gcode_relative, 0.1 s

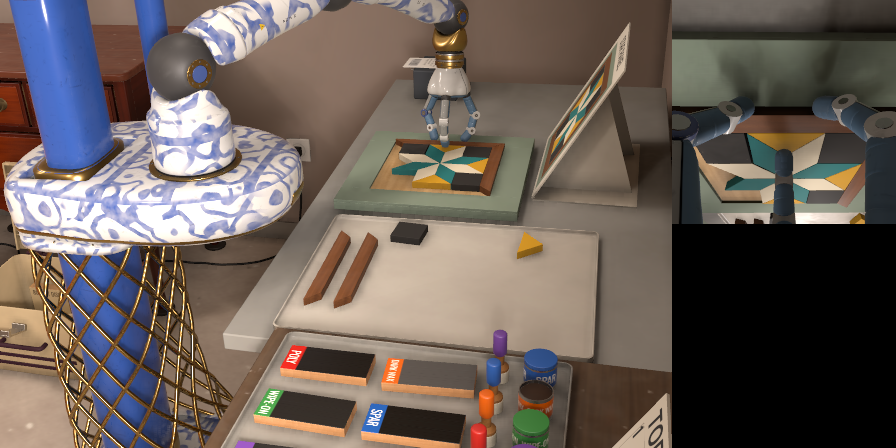R 417 478 844, 0 -18 -98, 87 -49 9, 57, tips 0 -37 146, 31 18 147, -32 18 146. Base. Camera 718 -1303 1594, -27 84 -46, 96 27 -7

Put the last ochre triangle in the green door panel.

G91 G1 X0.6 Y-0.3 Z5.5 A0.0 B0.0 C0.0 S57.1
